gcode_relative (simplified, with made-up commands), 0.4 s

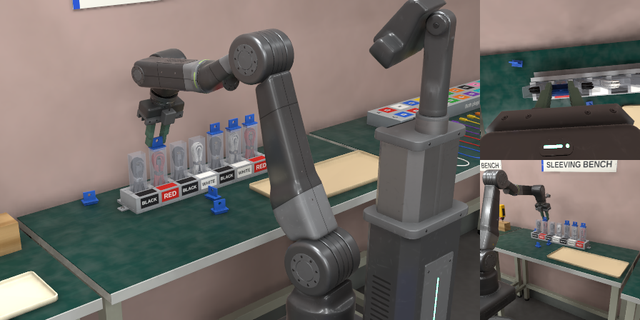R 661 12 165, 34 0 -94, 0 -100 0, 31. Base. Camera -789 907 739, 73 -59 -35, -63 -77 -1

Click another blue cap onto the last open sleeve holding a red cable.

G91 G1 X-0.2 Y-0.6 Z-0.7 A0.0 B0.0 C0.2 S46.0
